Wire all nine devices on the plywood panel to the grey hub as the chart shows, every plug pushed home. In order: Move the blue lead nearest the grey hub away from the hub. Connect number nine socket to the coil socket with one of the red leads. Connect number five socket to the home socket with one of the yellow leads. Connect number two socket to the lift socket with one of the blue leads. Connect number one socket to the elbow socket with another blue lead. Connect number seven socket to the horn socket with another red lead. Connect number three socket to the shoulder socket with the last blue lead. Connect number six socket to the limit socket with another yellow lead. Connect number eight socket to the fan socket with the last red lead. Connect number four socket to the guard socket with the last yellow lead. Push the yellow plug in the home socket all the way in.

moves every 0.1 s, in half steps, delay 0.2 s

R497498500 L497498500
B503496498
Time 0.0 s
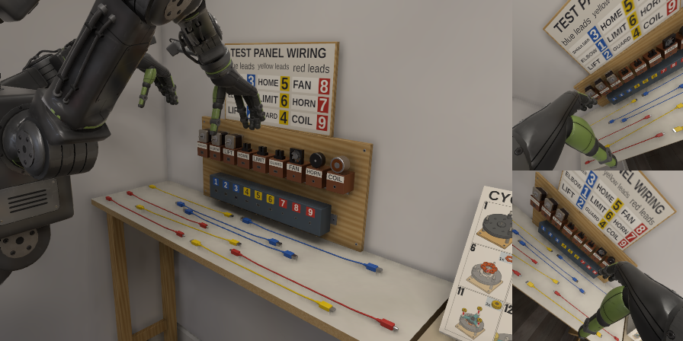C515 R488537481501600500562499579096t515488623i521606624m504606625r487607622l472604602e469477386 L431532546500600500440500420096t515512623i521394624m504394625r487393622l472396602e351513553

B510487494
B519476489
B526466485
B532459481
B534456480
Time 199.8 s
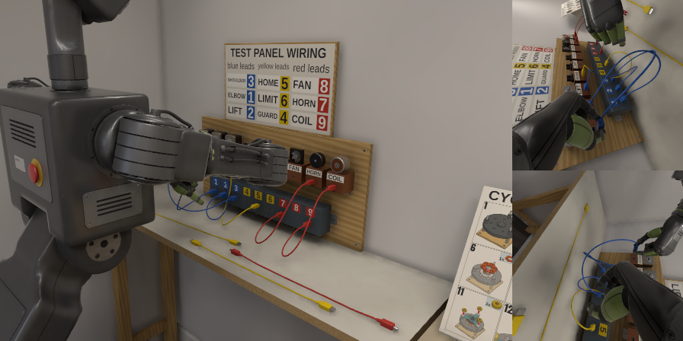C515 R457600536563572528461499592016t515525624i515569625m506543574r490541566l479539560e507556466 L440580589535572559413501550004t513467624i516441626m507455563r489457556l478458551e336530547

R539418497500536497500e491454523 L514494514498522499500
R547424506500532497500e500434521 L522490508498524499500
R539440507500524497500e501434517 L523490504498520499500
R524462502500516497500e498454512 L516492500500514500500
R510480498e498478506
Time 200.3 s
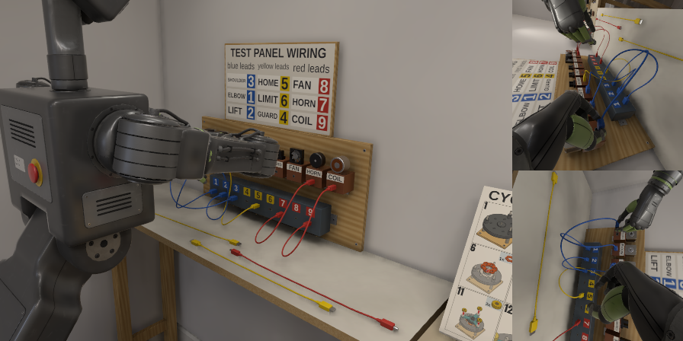C515 R465582533570571506492499600016t515525624i515569625m506543574r490541566l479539560e502553471 L443579593547573550425503566004t514467624i516441626m507455563r489457556l478458551e340530550

R501490498500502500500e497492503 L501496496500502500500
R500496497e499496502
hold
hold
hold
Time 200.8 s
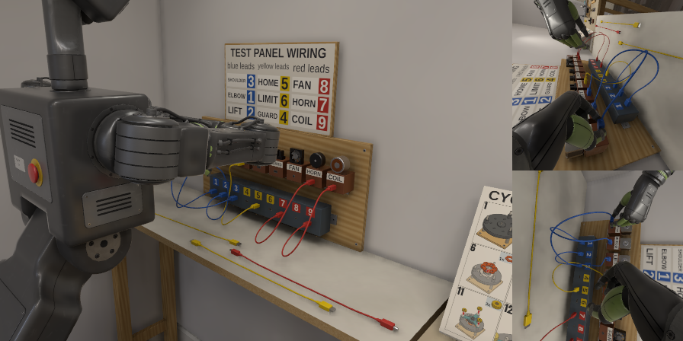C515 R467578533570571502497499600016t515525624i515569625m506543574r490541566l479539560e502546473 L445579593549573547428503569004t514467624i516441626m507455563r489457556l478458551e343529552

hold
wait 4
L504502501506496490500
L506508505511492478500
L506506505509494484500t501492498i502510497
L507500504t501493498i501509497
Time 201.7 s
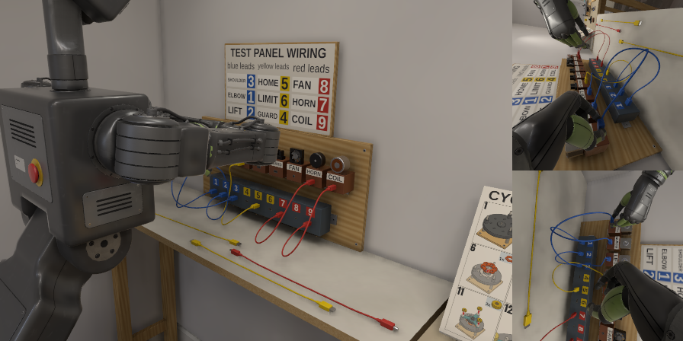C515 R467578533570571502497499600016t515525624i515569625m506543574r490541566l479539560e502546473 L446579594551570549427504569004t514467624i516441626m507455563r489457556l478458551e342530551

L512498502
L512498502i501509497
L507498501
L504498501
hold
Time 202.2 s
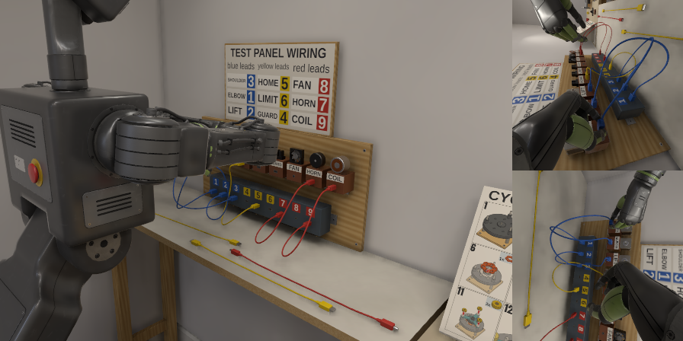C515 R467578533570571502497499600016t515525624i515569625m506543574r490541566l479539560e502546473 L448580596554565553426507567005t514468624i516441626m507455563r489457556l478458551e343532552

hold
Lt501492498
hold
Lt501490498i502510497
Lt501489497i502512496
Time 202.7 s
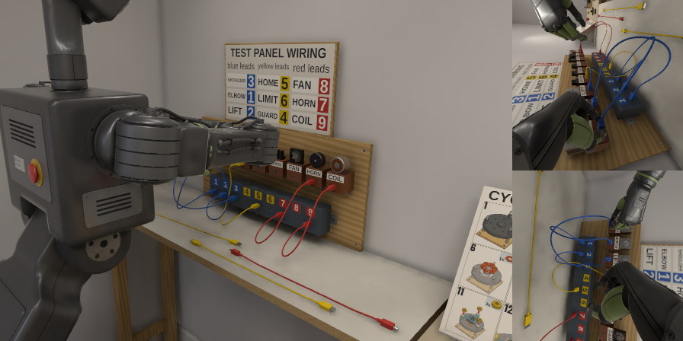C515 R467578533570571502497499600016t515525624i515569625m506543574r490541566l479539560e502546473 L448580596554565553426507567005t515468624i516441626m507455563r489457556l478458551e343532552

Lt501487496i502513495m500500499
Lt501485496i502515495
L501496498t502480493i504521492
L503496503502502501500t504468485i507532483m500500501l500501500
L508498506500502503500t506461479i507540475
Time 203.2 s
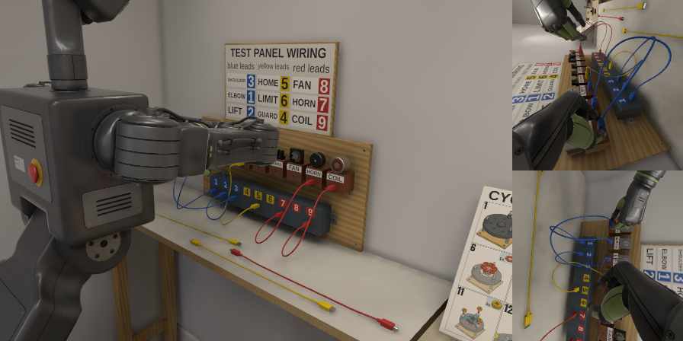C515 R467578533570571502497499600016t515525624i515569625m506543574r490541566l479539560e502546473 L448580596554565553426507567004t515467624i516441626m507455563r489457556l478458551e343532552

L511500509500502503500t505465482i504537478
L511498515503502503500t506461479i508539475m500500499
L513498519i508540475l500499500
L511498518504500501500
L509498518504500501500t504462479
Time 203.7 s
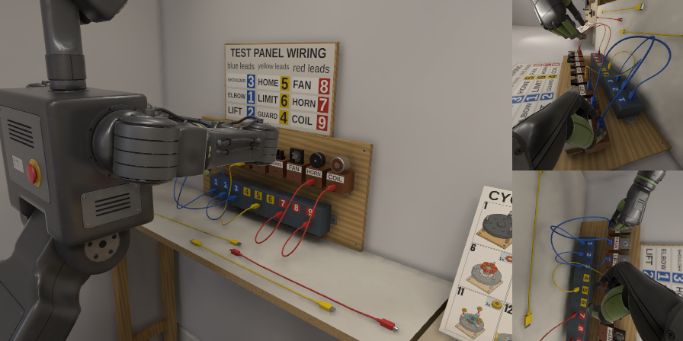C515 R467578533571571502497499600016t515525624i515569625m506543574r490541566l479539560e502546473 L449580597554566552427505569002t515465624i516442626m507455563r489457556l478459551e346532553

L509500521
L512502520
L514502517
L517500517503498500500
L512496513
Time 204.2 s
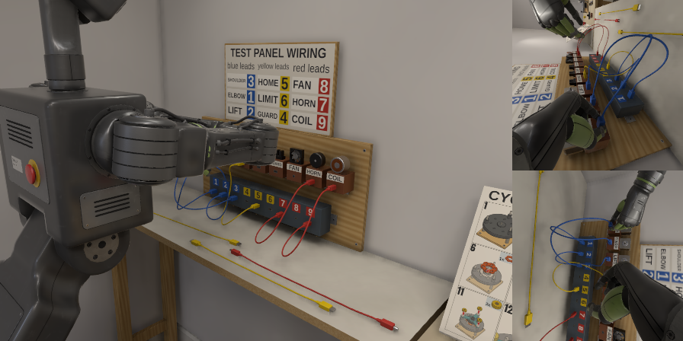C515 R466578532571571503497499600016t515525624i515569625m506543574r490541566l479539560e502546473 L450580598554566552429504570001t517463623i516439626m507455563r489457556l477458551e348532554

L510498513
L508500512
L505498504501496498500
L503498497500496497500
L503498497
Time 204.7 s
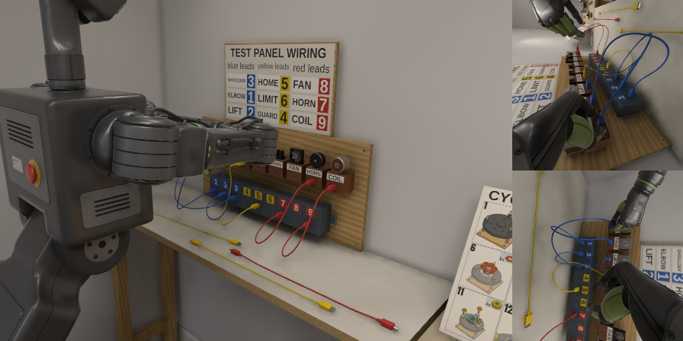C515 R467578533571571503497499600016t515525624i515569625m506543574r490541566l479539560e502546473 L450580599554566552429503570001t517463623i516439626m507455563r489457556l477458551e348532554

L503496497
hold
hold
hold
Lt502480492i504524490
Lt501500500i500501500
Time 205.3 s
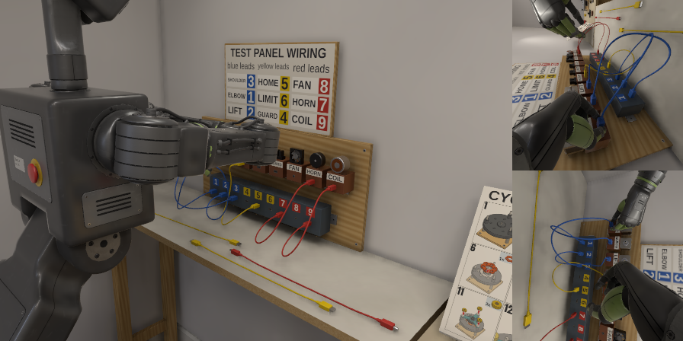C515 R467578533570571502497499600016t515525624i515569625m506543574r490541566l479539560e502546473 L450580599554566553428504569001t516464623i516440626m507455563r489457556l477458551e347532554

Lt500502500i500498500
Lt500503500i500496500
Lt500508500i500491499m500500502r500500502l500500501
Lt499509500m500503504r500502504l501503503
Lt499506501i499492500m499500505r500501504l501502503
Li499496500m499500506r501502506l501502505
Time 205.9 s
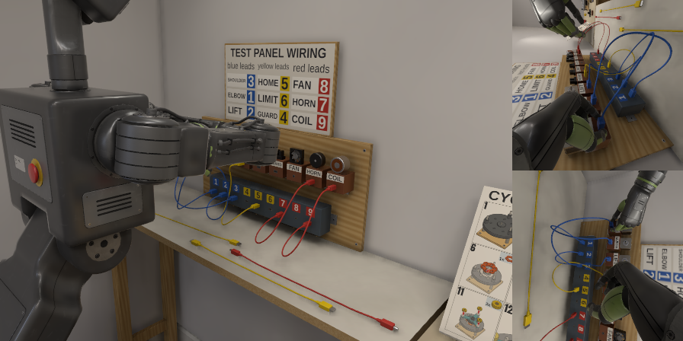C515 R467578533570571502497499600016t515525624i515569625m506543574r490541566l479539560e502546473 L450580599554565553428504569011t516471623i516434625m507455564r489457558l477458552e347532554

L495492493500498500500i500500499m499500508r501501506l501501506
L486482486t500496500i501507499m500501505r500501504l501500504
L480474478t500490498i501511498m500500499r500500498l501499499
L478470473t501485496i502515497m500500497l501500497
L483476480t499504501i499497501m500500502r500500502l500500501
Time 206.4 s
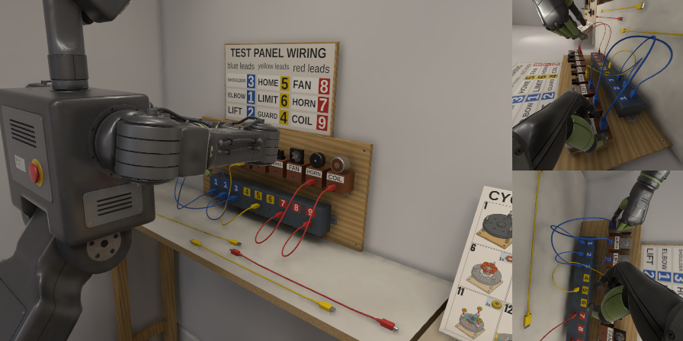C515 R467578533570571502497499600016t515525624i515569625m506543574r490541566l479539560e502546473 L448578597554565553427505568013t515472624i516432625m506457573r490460565l479461559e345532553

Lm500500502r500500502l500500502
Lt499510502m500500502r500500502l500500502
L503498497m500499502r500500501l500500501
hold
hold
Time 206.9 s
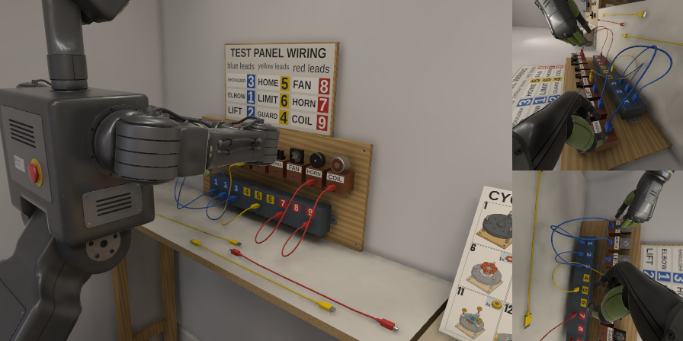C515 R467578533570571502497499600016t515525624i515569625m506543574r490541566l479539560e502546473 L446575594554566553427505568014t514474624i515432625m506457573r490460565l479461559e340531550

hold
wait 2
L507506504499500504500e515492507
L515516507498500509500e530486515
L519518508499500510500
L516516509498500509500
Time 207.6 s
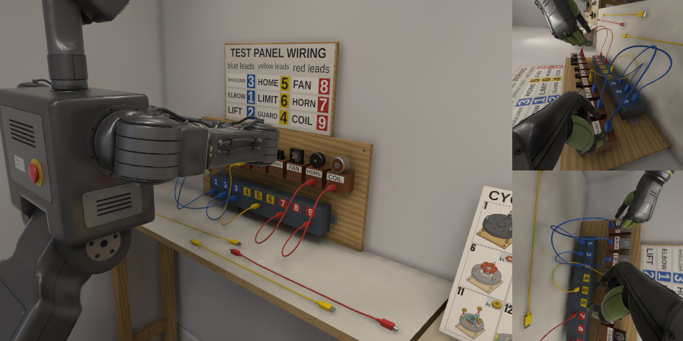C515 R467578533570571502497499600016t515525624i515569625m506543574r490541566l479539560e502546473 L446575595553566553427504568015t515474624i515431625m506456574r490460566l479461559e342531551

L510508503498500506500
hold
hold
hold
L500498497t500495500i500505500
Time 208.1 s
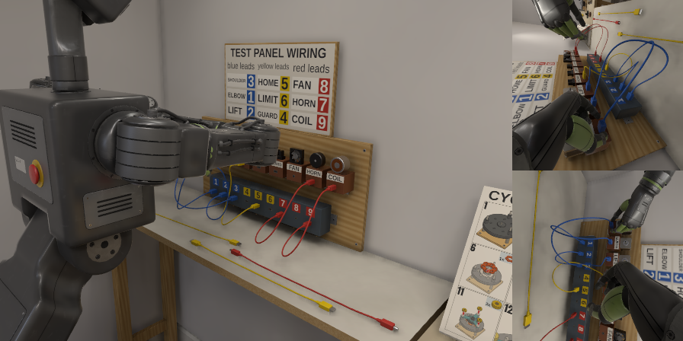C515 R467578533570571502497499600016t515525624i515569625m506543574r490541566l479539560e502546473 L450579597549571551427501568015t515474624i515431625m506456574r490460566l479461559e348529554

hold
Lt500495500i500505500
Lt500496500i500505500
Lt500497500i500505500
Lt500496500i500505500
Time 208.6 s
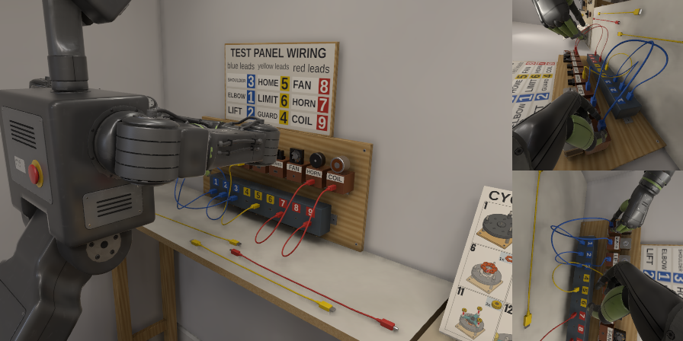C515 R467578533570571502497499600016t515525624i515569625m506543574r490541566l479539560e502546473 L449580597549571551427501568009t515469624i515436625m506456574r490460566l479461559e347529554

Lt500501500
Lt501494498i501506498m500500499r500500499
Lt501487496i502512495m500500497r500500497l500500497
Lt502482494i503516493l501500497
Lm500500497r500500497
Lm500500497r500500497l501499498
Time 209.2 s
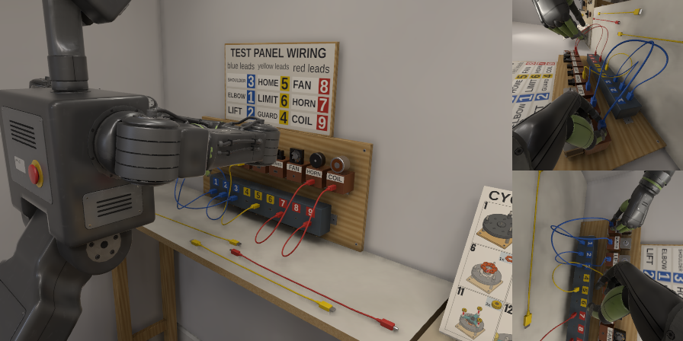C515 R467578533570571502497499600016t515525624i515569625m506543574r490541566l479539560e502546473 L449580597549571551427501568004t515467624i516441625m506456573r490460565l479461559e348529554

Lm500500497r500500497l500500498
Lm500500497r500500497l500500498
Lm500500497r500500497l500500498
hold
Lm500500497r500499498l500499498
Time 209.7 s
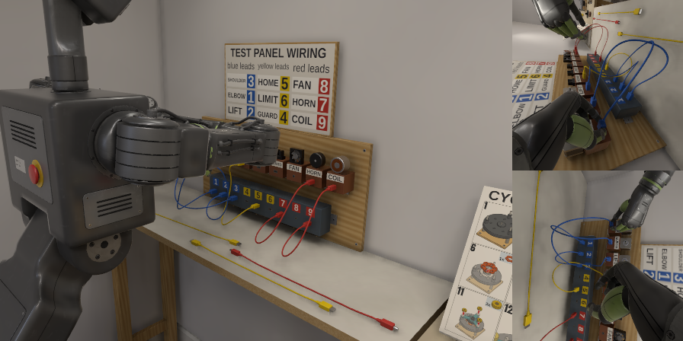C515 R467578533570571502497499600016t515525624i515569625m506543574r490541566l479539560e502546473 L450580597549571551427501568003t515467624i516441625m506456569r490460560l479460555e348529554

Lt503473489i504525489m500500497
Lt506461480i508536479r499499499l500499499
L500496497t505461479i507537478m500500498r499499499l500499499
L500498500500502503500t506461479i507538477
L503496503502502504500r500499499
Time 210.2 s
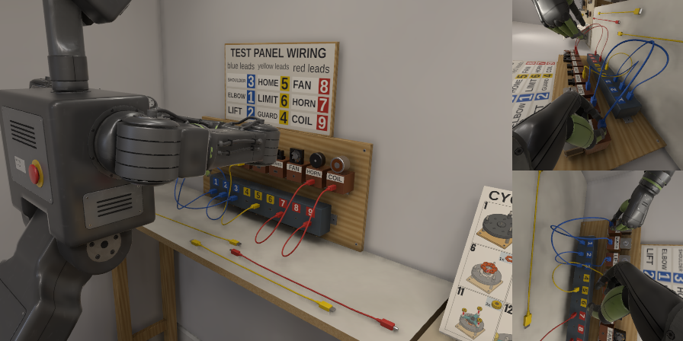C515 R467578533570571502497499600016t515525624i515569625m506543574r490541566l479539560e502546473 L449580597549571551427501568002t515466624i517442625m506455564r490459557l478459552e347529554

L503498505503502503500r500499499
L504498508504502501500
L505500510504502501500
L505500512503502503500
L503500515
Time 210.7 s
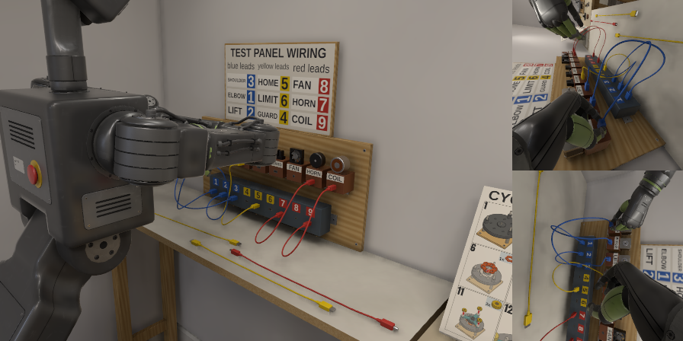C515 R467578533570571502497499600016t515525624i515569625m506543574r490541566l479539560e502546473 L449580598548571551429498570002t516465623i516441625m506455563r490458556l478458551e349529554

L506500515
L510504513503498500500t504464480r500499500
L512502513
L514498514
L511496515
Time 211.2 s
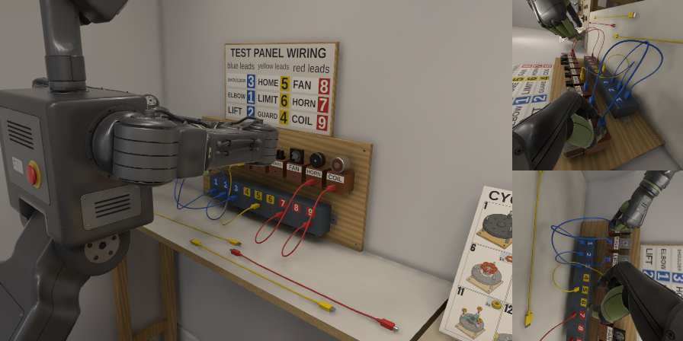C515 R466578533571571503497499600016t515525624i515569625m506543574r490541566l479539560e502546473 L449580598548571551430497571001t516464623i516440625m506455563r490457556l478458551e350529555

L510500513
L506500508
L502498501501496496500
L503496497
Lt505463479
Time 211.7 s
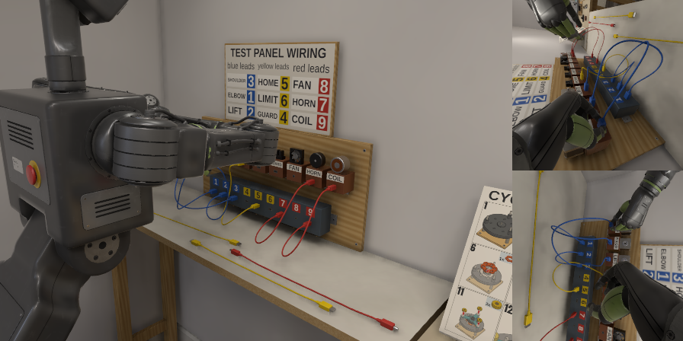C515 R467578533571571502497499600016t515525624i515569625m506543574r490541566l479539560e502546473 L449579598548571551429497571001t516464623i516440625m506455563r490457556l478458551e350528555

L504496498500498500500
hold
hold
Lt502479492i504522491
Lt500499500i500501500
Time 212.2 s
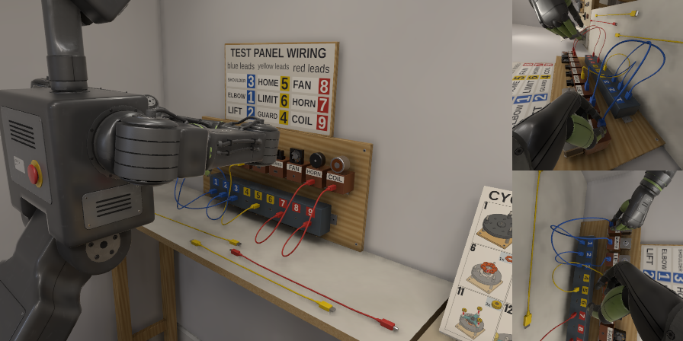C515 R467578533570571502497499600016t515525624i515569625m506543574r490541566l479539560e502546473 L449580598548571551428498570001t516464623i516440625m507455563r490457556l478458551e349529554

Lt499502500i497498500
Lt498503499i495496499
Lt499508500i498492500m500501503r500501502l500501501
Lt499509500i499492500m500500504r500502504l500502504
L500496497t499506501i499496500m500500504r500501503l500501503
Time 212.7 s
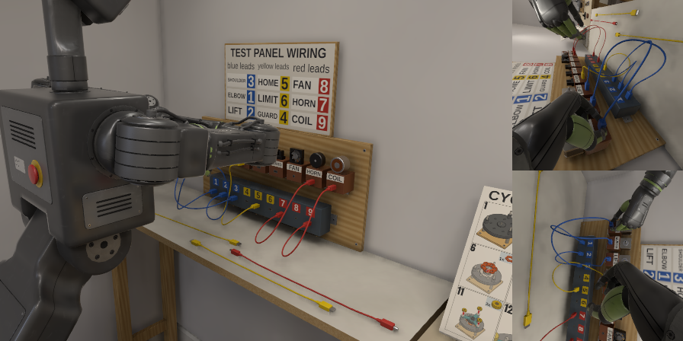C515 R467578533570571502497499600016t515525624i515569625m506543574r490541566l479539560e502546473 L450579598548571551428498569007t516468623i516437625m506455563r490457556l478458551e349529554

Lm500500506r500501507l501501506
L489484488i500501500m500500503r500501505l501501504
R500500497e497486503 L474462472502500501500t500499500m500500502r500501505l501501504
R504506493500504500500e499492502 L463460466502490501500m500500502
R507518485500512500500e496504502 L459482471502474501500
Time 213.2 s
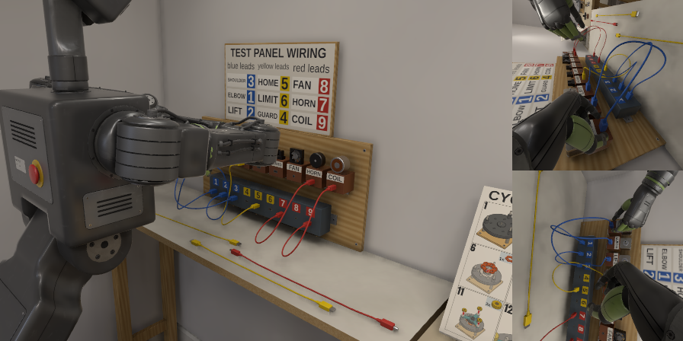C515 R467578533570571502497499600016t515525624i515569625m506543574r490541566l479539560e502546473 L448577597548571552428498569017t515475624i515431625m507456570r490460564l479461558e348528554

R510528482500516500500e493514502 L461502475500466500500m500500502
R511528483500514500500e496522499 L466508479498464499500m500500502
R513528485500514500500e496522499 L469512481498462499500
R514528483500516500500 L467514483501462498500m500500502
R511528483500516500500 L467514483501462498500
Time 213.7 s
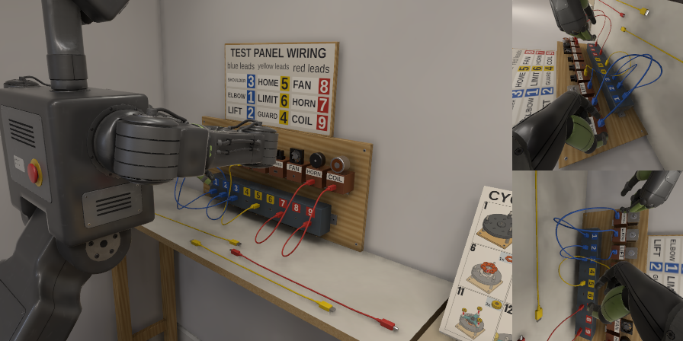C515 R469585530570571495508499600016t515525624i515569625m506543574r490541566l479539560e501548473 L437575590533571562412498548016t515475624i515431625m507456573r490460566l479461560e334529546

R511530483500516500500 L466518484501460498500
R512530486500516500500 L468520486501460498500
R514530486500516500500e497504500 L469524487500462500500
R513530485500516500500e496490505 L471524488500462500500
R513528485501516498500e495490506 L472524490501462498500
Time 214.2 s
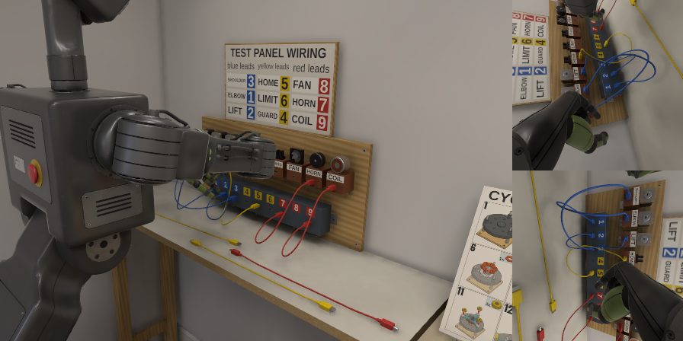C515 R473593526568571483524500597016t515525624i515569625m506543574r490541566l479539560e500554472 L427581586509570570401499514016t515475624i515431625m507457574r490460566l479461560e328534541

R513528485500516500500e493496505 L472526490501462498500
R511528483500516500500e495498503 L474526491501462498500e514500512
R511530483500516500500e495500503 L475526489500462497500e518502515
R511530483500514500500e495500503 L475528489498462499500
R511528483500514500500e496502502 L475526492500462500500
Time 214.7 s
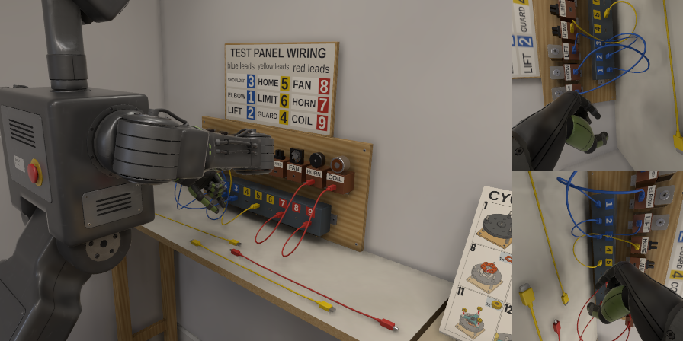C515 R476602521565571473538499592016t515525624i515569625m506543574r490541566l479539560e500552473 L418589584484570569403500478016t515475624i515431625m507457574r490460566l479461560e329534543

R510528485500516500500e493506502 L472528492500464500500
R510528485500516500500e493508502 L471532491500462500500e530508520
R510528485500514500500e494510500 L470532493501462498500e532514521
R510528485502514501500e496512499 L470534493500462500500
R511528483502516501500e494510500 L468534494500462500500
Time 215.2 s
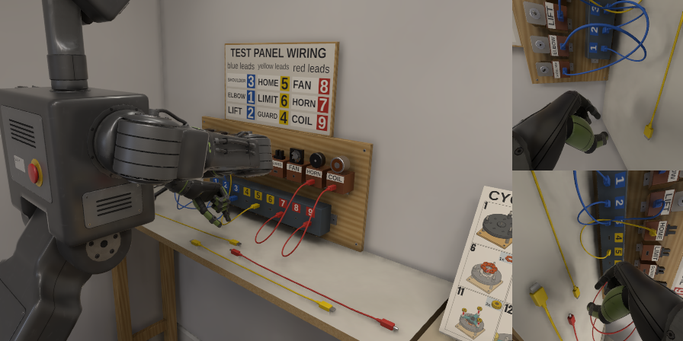C515 R479611517561571464551499586016t515525624i515569625m506543574r490541566l479539560e498553473 L410598582461571559417501444016t515475624i515431625m507457574r490460566l479461560e337535548

R515526492500514500500e498514496 L474538496500468500500
R522518508500508500500e498524493 L487544502500476500500
R524512515500506500500e499524492 L496540505500484500500
R518506510e500518494 L500524503
R509502502e500510497 L500510500500498500500
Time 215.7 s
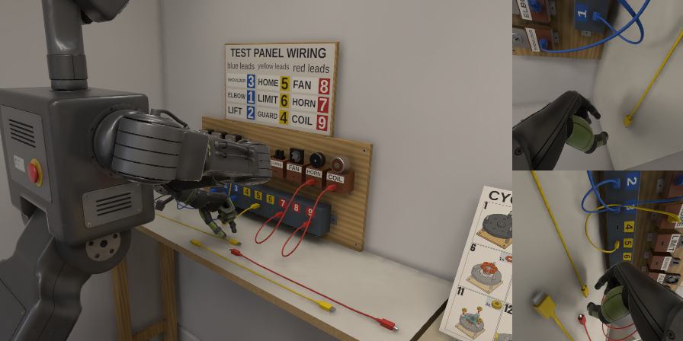C515 R483618517556571457561499579016t515525624i515569625m506543574r490541566l479539560e498557472 L403609582446571545436501423016t515475624i515431625m507457574r490460566l479461560e346538553

R501498498500500500500e498506499
hold
R500498497
hold
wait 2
R501504496500496500500 L501524496502500501500
